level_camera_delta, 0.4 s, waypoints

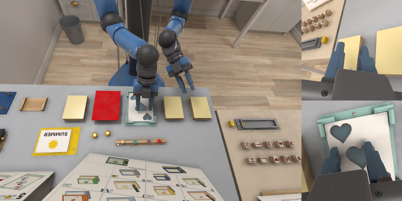R 29 565 279, 1 91 -40, -100 0 -4, 42. L 206 492 333, 43 41 -80, -75 66 -7, 25. Base. Camera 1459, 9 87 48, 99 -10 0

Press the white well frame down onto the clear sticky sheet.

R494511520501500499500 L513497436505489530500 B499500500
